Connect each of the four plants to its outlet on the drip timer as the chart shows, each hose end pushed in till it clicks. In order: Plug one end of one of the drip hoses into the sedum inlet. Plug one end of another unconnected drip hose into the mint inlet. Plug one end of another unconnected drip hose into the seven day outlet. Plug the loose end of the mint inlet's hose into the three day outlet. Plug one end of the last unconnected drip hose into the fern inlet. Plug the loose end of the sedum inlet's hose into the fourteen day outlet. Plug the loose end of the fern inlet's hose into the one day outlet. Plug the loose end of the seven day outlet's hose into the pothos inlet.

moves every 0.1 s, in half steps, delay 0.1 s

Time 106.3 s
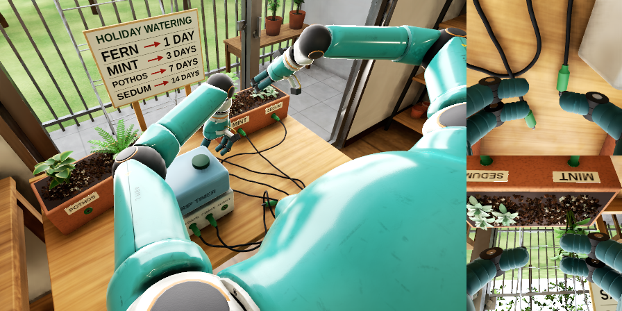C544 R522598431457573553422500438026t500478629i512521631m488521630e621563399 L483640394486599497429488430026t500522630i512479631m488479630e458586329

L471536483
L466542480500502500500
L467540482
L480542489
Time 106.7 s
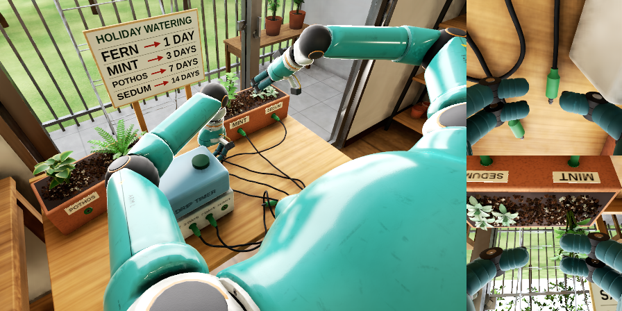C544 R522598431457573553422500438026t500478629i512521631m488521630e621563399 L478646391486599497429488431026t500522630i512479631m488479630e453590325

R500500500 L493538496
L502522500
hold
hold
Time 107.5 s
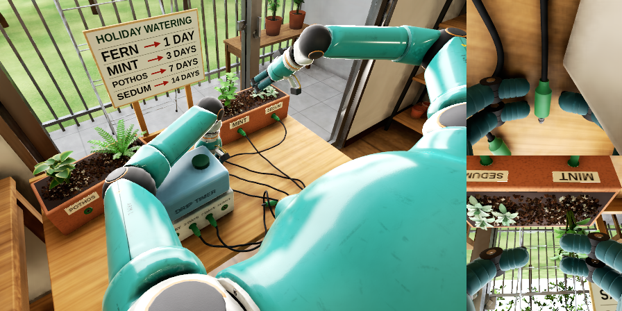C544 R522598431457573553422500438026t500478629i512521631m488521630e621563399 L476654389486599497428488431023t500520630i512480631m488481630e452594323

Lt500497500i500505500m500505500
Lt500497500i500505500m500505500
Lt500497500i500505500m500505500
Lt500496500i500505500m500505500
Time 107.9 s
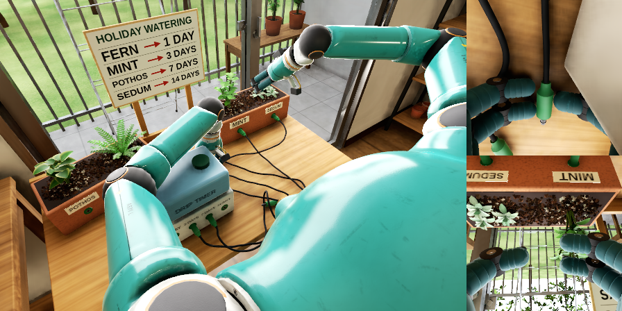C544 R522598431457573553422500438026t500478629i512521631m488521630e621563399 L477654389486599498428488432014t500517630i512485631m488487630e452594323

Lt500496500i500505500m500505500
Lt500501500i500506500m500499500
L498504500i500506499m500499499
Lt500496498i500503498m500504498
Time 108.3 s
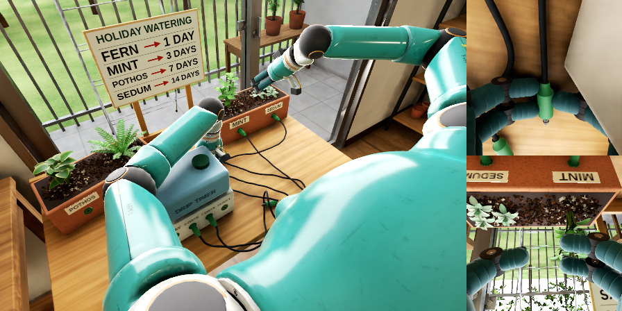C544 R522598431457573553422500438026t500478629i512521631m488521630e621563399 L477654389486599498428489432011t500516630i512488632m488488631e452594323

Lt500489494i500507495m500509496
Lt500484490i500512492m500513493
Lt500484490i500513492m500514493
hold
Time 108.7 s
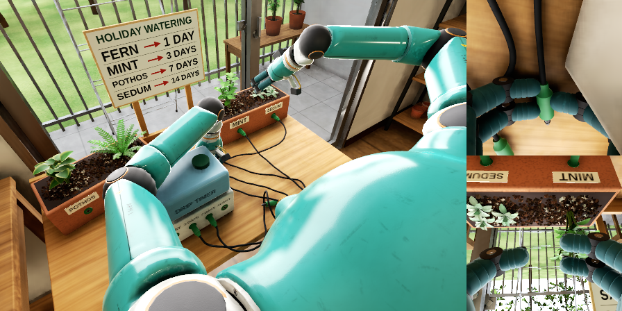C544 R522598431457573553422500438026t500478629i512521631m488521630e621563399 L477654389486599498428489432007t500513629i512489631m488489630e452594323

Li500513492
hold
Lt500484489
L494490501496496499500
L486464505490492500500
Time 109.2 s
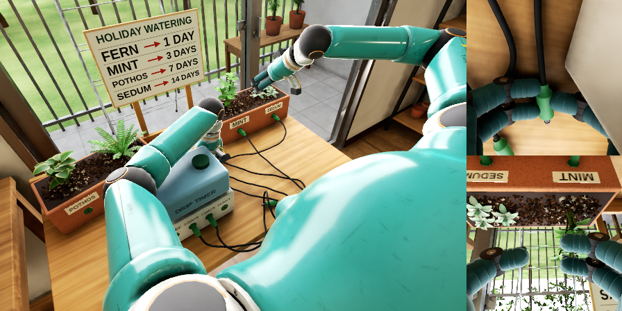C544 R522598431457573553422500438026t500478629i512521631m488521630e621563399 L477654389486599498428489432007t500513629i512489631m488489630e452594323

L481436510486486497500
L476418507483482494500
L467416499484484490500e497444514
L460422488492488484500e466446494
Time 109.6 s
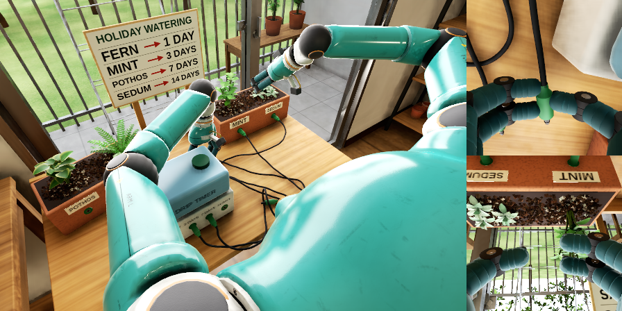C544 R522598431457573553422500438026t500478629i512521631m488521630e621563399 L473642390490599487435484426006t500513629i512489631m488489630e454586327

L452434476502492474500e434464466
L444446466512496466500e413490441
L440458457524500460500
L440470449534502459500
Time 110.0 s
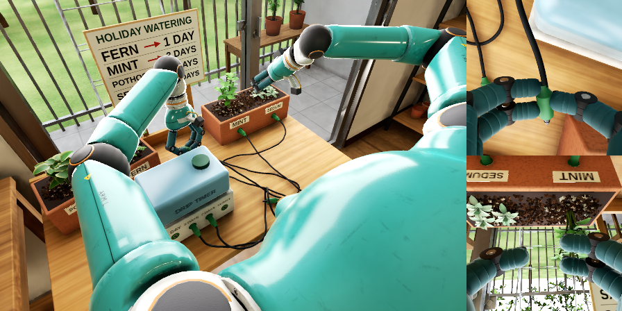C544 R522598431457573553422500438026t500478629i512521631m488521630e621563399 L465628387505599486437492422006t500513629i512489631m488489630e442579320

L439478447543504459500
L440488449548504460500
L443498454549502464500
L448506459549500468500e473568377
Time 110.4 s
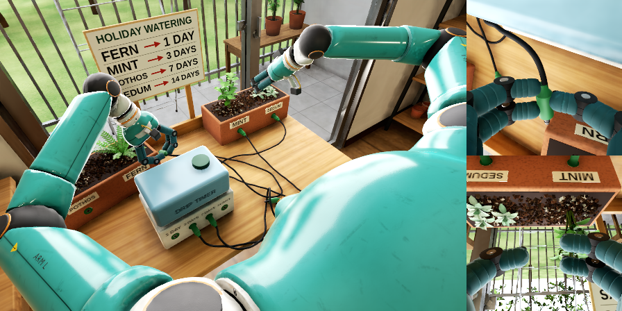C544 R522598431457573553422500438026t500478629i512521631m488521630e621563399 L451622375538591517440538429006t500513629i512489631m488489630e423588293

L454512467548498470500
L457518472545496476500
L462524477539496480500
L472534481531498483500
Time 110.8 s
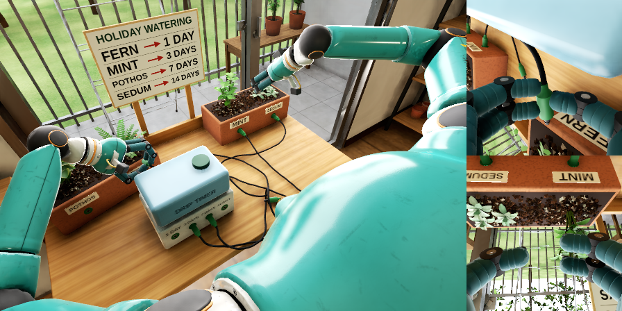C544 R522598431457573553422500438026t500478629i512521631m488521630e621563399 L443623369554572544451569446006t500513629i512489631m488489630e420602269

L480542487520498486500
L488548491513498489500
L496540493506498491500
hold
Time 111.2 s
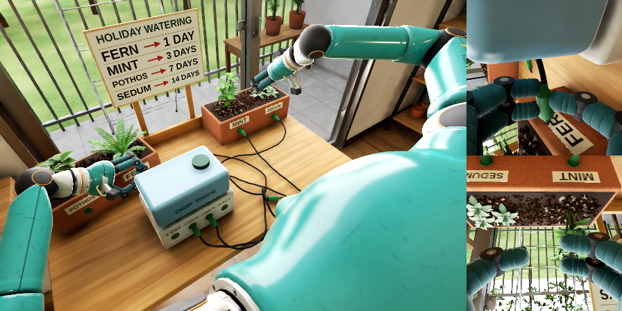C544 R522598431457573553422500438026t500478629i512521631m488521630e621563399 L438630365560555558461584461006t500513629i512489631m488489630e424612260

hold
hold
hold
hold
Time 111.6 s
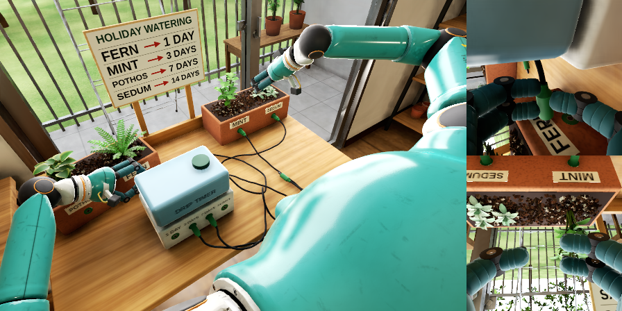C544 R522598431457573553422500438026t500478629i512521631m488521630e621563399 L437634365561552560464585462006t500513629i512489631m488489630e425614259

hold
L501520504501500504500
L500538508500500510500
L502546509499500522500
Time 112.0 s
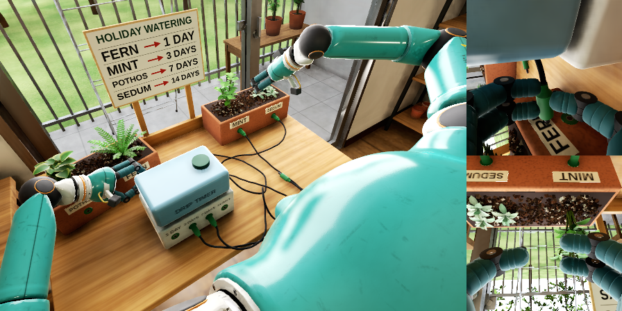C544 R522598431457573553422500438026t500478629i512521631m488521630e621563399 L437635365560553560463585463006t500513629i512489631m488489630e425614260

L502540509499502533500
L503534507499502533500
L501524504498500526500
L501512502498500516500
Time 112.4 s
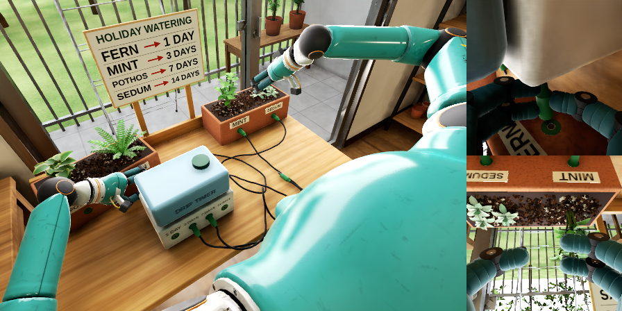C544 R522598431457573553422500438026t500478629i512521631m488521630e621563399 L438645367549564558446575462006t500513629i512489631m488489630e426614260

hold
L500500500
hold
hold
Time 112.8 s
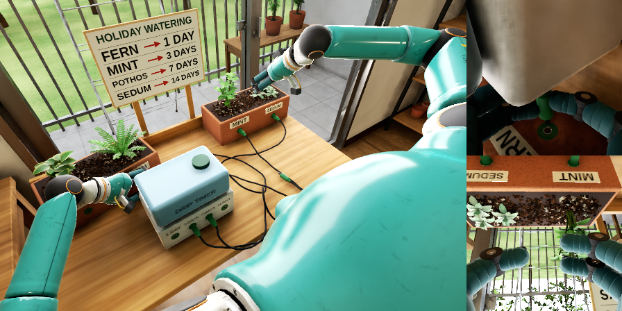C544 R522598431457573553422500438026t500478629i512521631m488521630e621563399 L438646367545568558441571462006t500513629i512489631m488489630e425614260

L494496499501500502500
L490494498
L491498504502498500500
L495504511
L495504513
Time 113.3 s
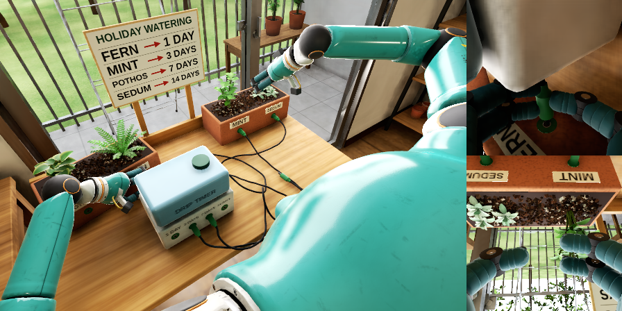C544 R522598431457573553422500438026t500478629i512521631m488521630e621563399 L436646367544568559441571462006t500513629i512489631m488489630e425613260

L493502511
L495500505
hold
hold
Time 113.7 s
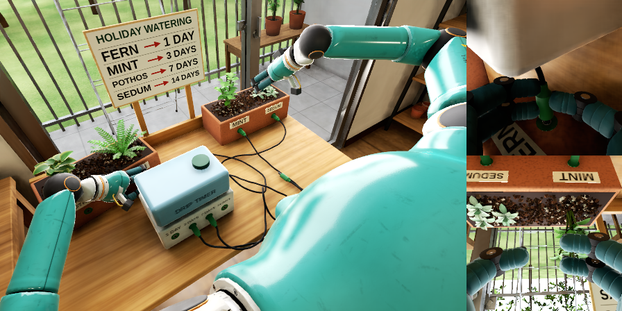C544 R522598431457573553422500438026t500478629i512521631m488521630e621563399 L435646369544568559441571462006t500512629i512489631m488489630e425614262

L484500515493502504500
L476500525488504506500
L478500522491502504500
hold
